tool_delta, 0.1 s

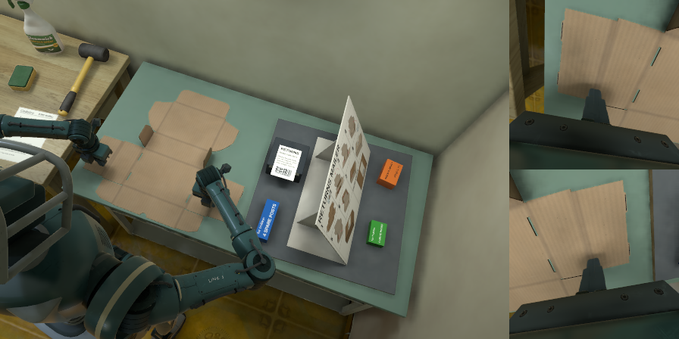R -85 1215 456, 1 100 0, 94 -1 -35, 0. L -484 1216 604, 0 100 1, 94 0 -34, 0. Base. Camera 1262, 4 90 43, 100 -5 0

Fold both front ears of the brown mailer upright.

R456501513500499500500 L457499513500500500500 B500500500
